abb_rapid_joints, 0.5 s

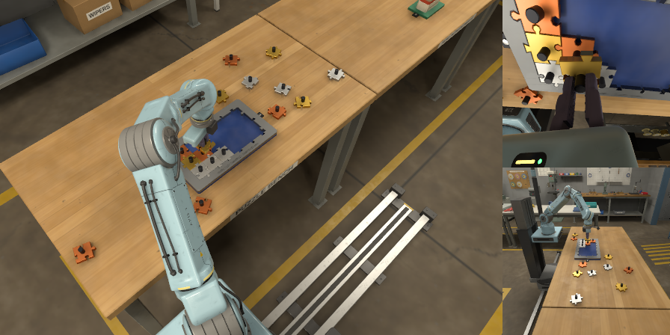R joints 16 46 -35 87 10 67 84, 515 -346 85, -1 0 -100, 32 -95 -1, 13. Torso joints 504. Base. Camera -115 69 1060, 39 -38 -84, -69 -72 1
MoveAbsJ [16.2,45.6,-34.8,87.0,10.1,67.3,84.1], vmax, fine, tool0;
g_MoveTo 13.2;
Set_torso [503.9];
Set_base [0.0,0.0,0.0];

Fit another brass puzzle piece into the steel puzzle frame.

MoveAbsJ [20.0,51.5,-35.4,80.9,12.6,68.5,87.3], vmax, fine, tool0;
g_MoveTo 0.3;
